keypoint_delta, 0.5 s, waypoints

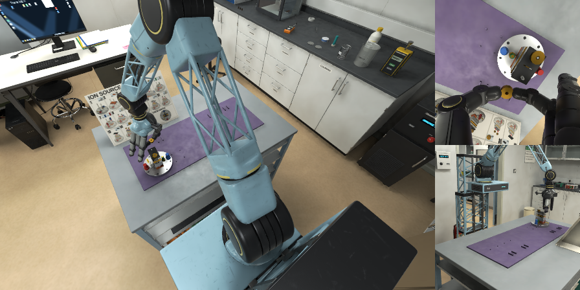R -331 775 614, 0 100 0, -53 0 -85, 18, tips 0 -23 157, 30 108 170, 0 18 159, -30 105 172. Base. Camera 913, 0 80 61, 100 0 0

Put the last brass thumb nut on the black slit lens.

R501494476485501490516500509t500505498i500500500m500492496r500503498 B500500500
